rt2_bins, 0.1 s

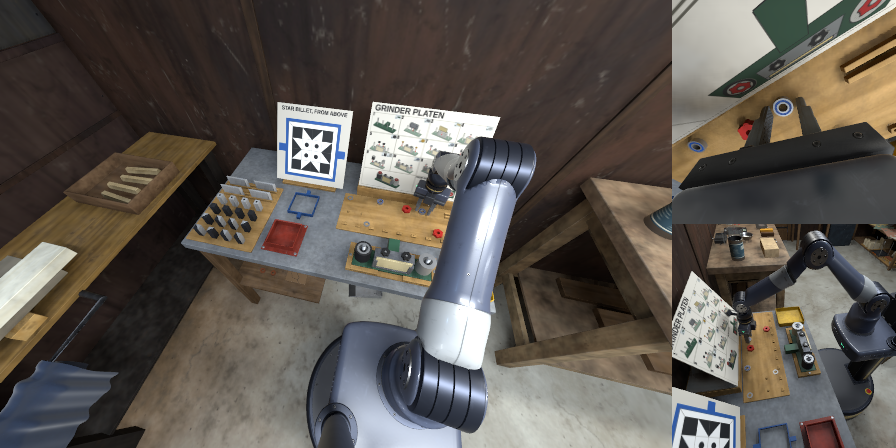R 634 -39 26, 0 0 -100, -26 -96 0, 36. Base. Camera 13 170 703, 57 13 -81, 22 -97 0

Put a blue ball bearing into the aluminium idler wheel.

0 128 128 128 128 128 128 202 128 128 128
